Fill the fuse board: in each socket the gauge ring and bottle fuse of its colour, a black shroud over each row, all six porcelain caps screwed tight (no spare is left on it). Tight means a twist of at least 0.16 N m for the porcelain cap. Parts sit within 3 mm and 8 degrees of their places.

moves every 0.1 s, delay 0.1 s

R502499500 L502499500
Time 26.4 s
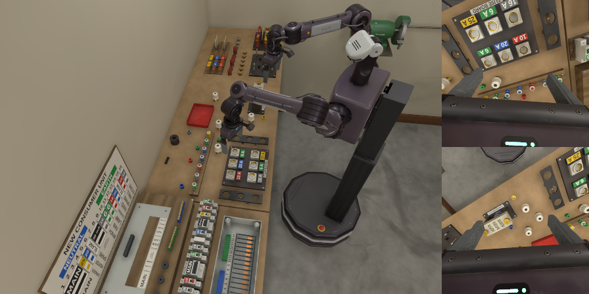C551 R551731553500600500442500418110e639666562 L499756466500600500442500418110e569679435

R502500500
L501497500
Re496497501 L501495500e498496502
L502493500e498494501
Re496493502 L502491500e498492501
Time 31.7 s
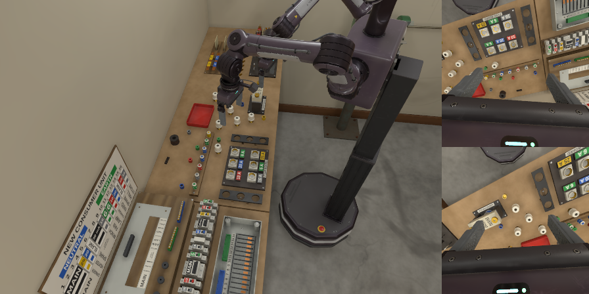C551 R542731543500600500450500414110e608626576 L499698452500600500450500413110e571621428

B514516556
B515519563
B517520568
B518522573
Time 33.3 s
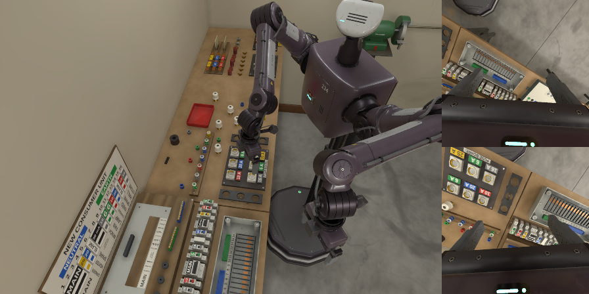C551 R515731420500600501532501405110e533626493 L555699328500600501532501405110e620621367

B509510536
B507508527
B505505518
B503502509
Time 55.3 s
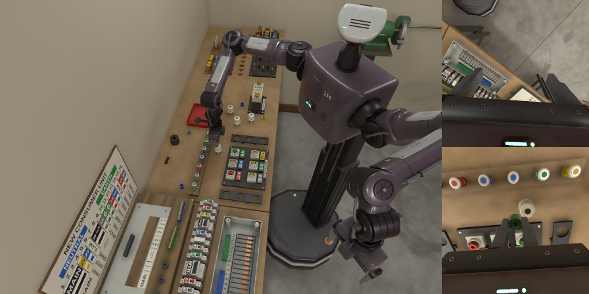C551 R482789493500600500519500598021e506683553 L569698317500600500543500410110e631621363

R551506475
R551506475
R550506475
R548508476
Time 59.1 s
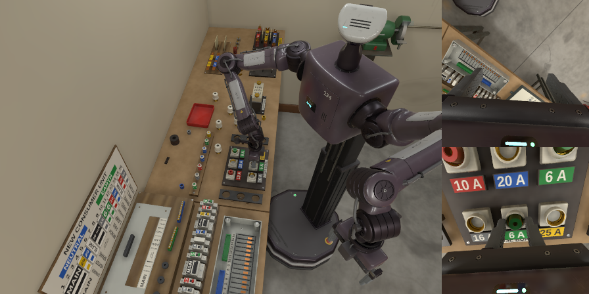C551 R525803472500600500519500598034e500697532 L569698317500600500543500410110e631621363

R499491502
R493487507
R485484514
R473488524
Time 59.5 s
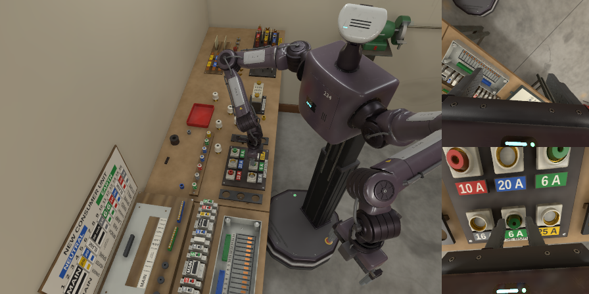C551 R522797474500600500519500598034e500693537 L569699317500600500543500410110e631621363

R464493531
R459497534e512483531
R457499535
R458500534
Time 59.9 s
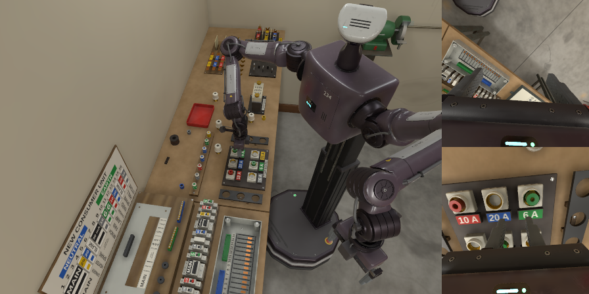C551 R506796486500600500519500598034e504688548 L569698317500600500543500409110e631621362

R458501534
R458501534
R459501534
R459501534
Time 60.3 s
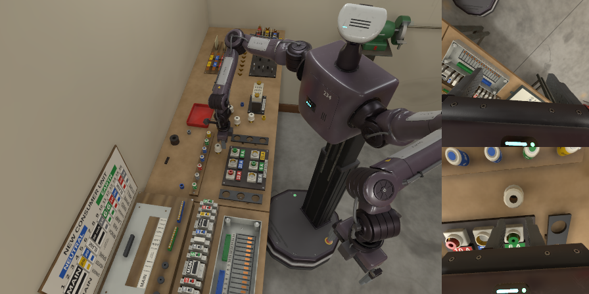C551 R485796502501600500519500598034e510684558 L569698317500600500543500410110e631621362

R458501534
R458500534e497497497
R459500534e493497492
R459501534
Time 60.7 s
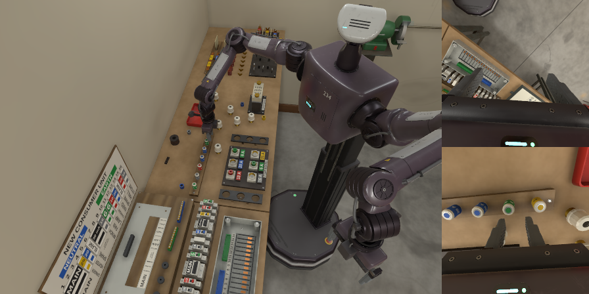C551 R468797515501600500519500598034e510683558 L569698318500600500543500410110e631621363

R459503534
R459506533
R460508532
R467513528
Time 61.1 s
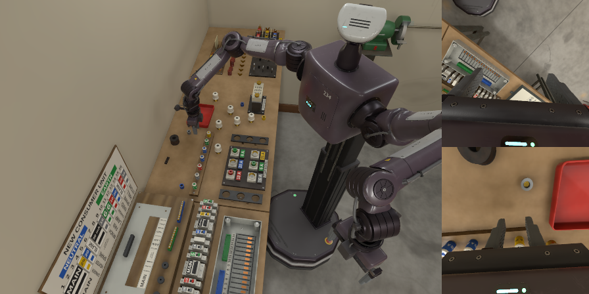C551 R447800531501600500518500598034e505686550 L569698318500600500543500410110e631621363

R474516522
R485514512
R495508505
R501503502
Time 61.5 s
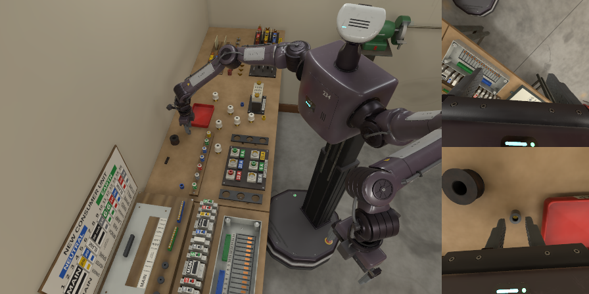C551 R439806537501600500518500598034e502693540 L569698317500600500543500409110e631621363

hold
hold
hold
hold
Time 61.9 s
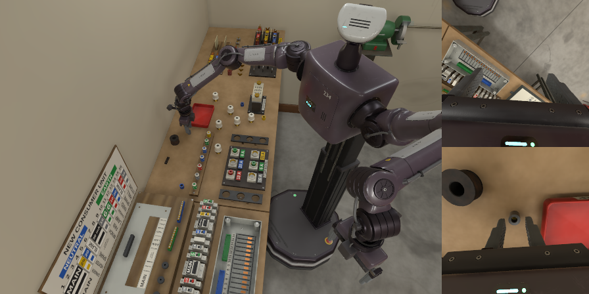C551 R439806537500600500519500598034e502693540 L569698318500600500543500410110e632621363

hold
R502499499
hold
hold
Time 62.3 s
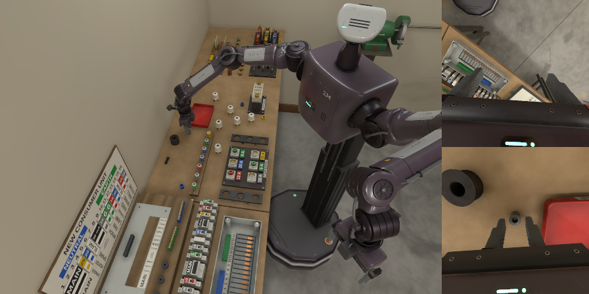C551 R439806537500600500519500598034e502693540 L569698317500600500543500410110e631621363

hold
hold
R501501500
R501503500
R502506500
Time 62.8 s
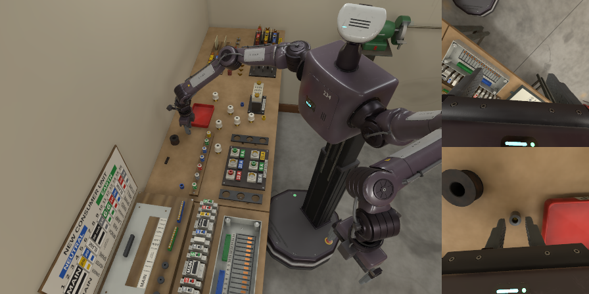C551 R439807537500600500519500598034e502694540 L569698318500600500543500410110e631621363

R502508500500500500479
R502507499
R501503500
R502501500
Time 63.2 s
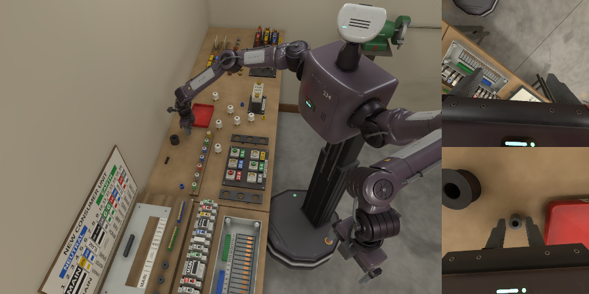C551 R439810536500600500519500598027e502696538 L569698317500600500543500410110e631621363

hold
R502500501500500500490
R502500501500500500490
R502499501
R502495500
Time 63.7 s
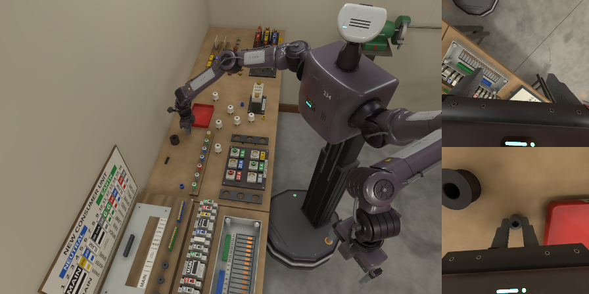C551 R439810536500600500519500598021e502697537 L569698317500600500543500410110e631621363

R502490499
R508480494
R515471487
R525472476
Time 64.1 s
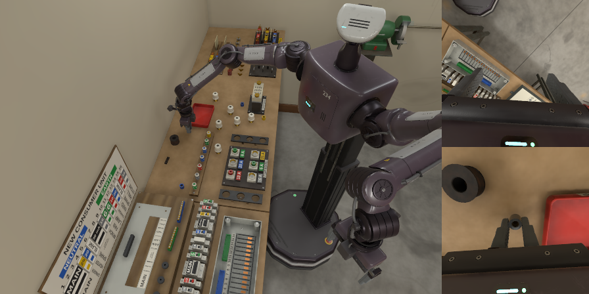C551 R441804535500600500519500598021e502692542 L569698318500600500543500409110e631621363

R533479468
R536485464e508488515
R537490462e504491508
R538494462
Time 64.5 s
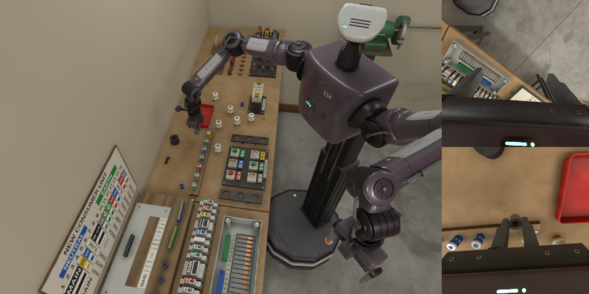C551 R455796521500600500519500598021e507684553 L569698318500600500543500410110e631621363

R538496462
R538496462
R538496463
R538496463
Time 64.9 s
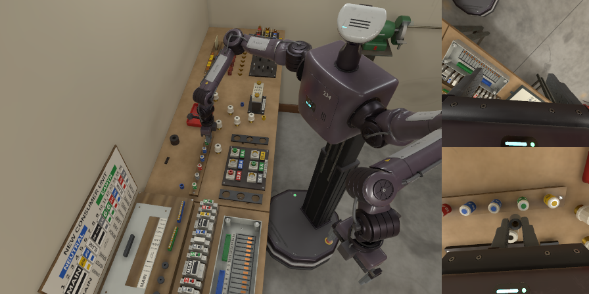C551 R471794504500600500519500598021e508683555 L569698317500600500543500410110e631621363

R538496462e491500487
R537497462
R537497462
R538496463
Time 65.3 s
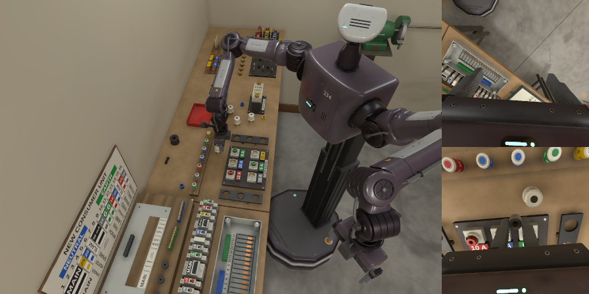C551 R488793488500600500519500598021e505684550 L569698317500600500543500410110e631621363

R537496463
R537497463
R537498463e487508464
R538501463e488509460
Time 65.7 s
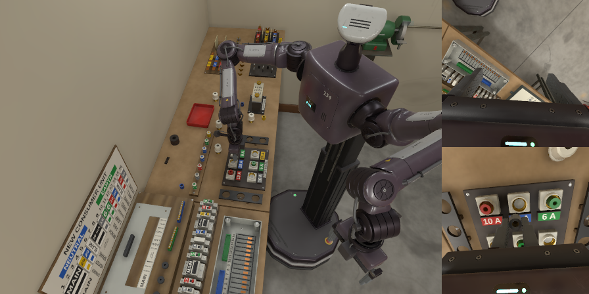C551 R507791469500600500519500598021e499688535 L569698317500600500543500410110e631621363

R537504464e490510458
R531509469
R525513476
R515513487499500500500
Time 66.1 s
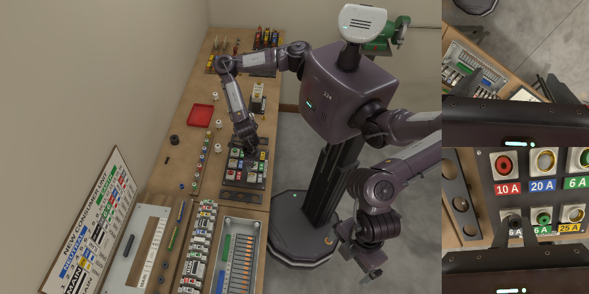C551 R520794457500600501519499598021e497692521 L569699317500600500543500410110e631621363

R506510497
hold
hold
R500499501
